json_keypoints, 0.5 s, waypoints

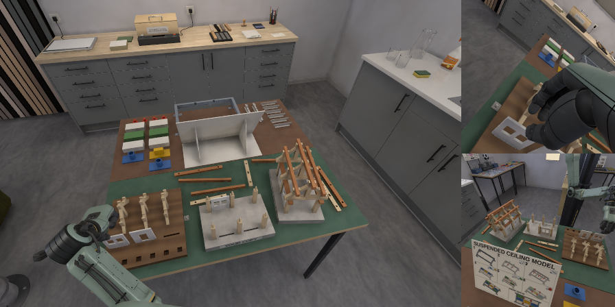R 40 605 128, 5 7 -100, 52 85 9, 16, tips 19 39 149, 31 74 150, 8 74 150, -13 48 79. Base. Head 44 45. Camera 87 57 863, 50 49 -71, 70 -71 0
{"arm": {"points": [34.5, 596.6, 247.5, 30.9, 590.0, 126.4, 49.7, 620.5, 129.5], "thumb": [19.2, 38.6, 149.0], "index": [30.9, 73.8, 150.0], "middle": [8.4, 73.6, 149.8], "ring": [-13.4, 48.4, 79.5]}, "base": [0.0, 0.0, 0.000], "head": [0.775, 0.793]}

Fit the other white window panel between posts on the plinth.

{"arm": {"points": [35.9, 595.5, 203.0, 31.8, 588.8, 81.9, 50.7, 619.5, 85.0], "index": [30.9, 73.9, 150.0], "ring": [-13.4, 48.3, 79.2]}}
